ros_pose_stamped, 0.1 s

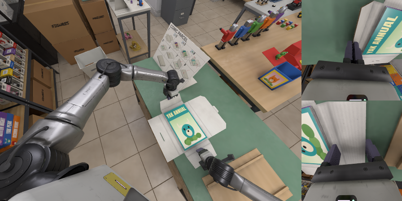R 334 -253 863, 25 3 -97, -50 -85 -15, 69. L 562 86 902, -10 -15 -98, -54 -82 18, 4. Base. Camera 213 32 1528, 37 22 -90, 52 -86 0
right_pose: {position: {x: 0.3340, y: -0.2528, z: 0.8626}, orientation: {x: -0.955, y: 0.270, z: -0.117, w: 0.047}}
right_gripper: {position: 0.0693}
left_pose: {position: {x: 0.5618, y: 0.0857, z: 0.9018}, orientation: {x: 0.955, y: -0.284, z: -0.026, w: 0.085}}
left_gripper: {position: 0.0038}
base: {forward: 0.0000, left: 0.0000, turn_left: 0.000}

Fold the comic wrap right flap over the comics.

right_pose: {position: {x: 0.3343, y: -0.2506, z: 0.8662}, orientation: {x: -0.949, y: 0.272, z: -0.151, w: 0.057}}
right_gripper: {position: 0.0683}
left_pose: {position: {x: 0.5599, y: 0.0842, z: 0.8987}, orientation: {x: 0.955, y: -0.283, z: -0.028, w: 0.084}}
left_gripper: {position: 0.0000}
base: {forward: -0.0001, left: 0.0002, turn_left: 0.000}
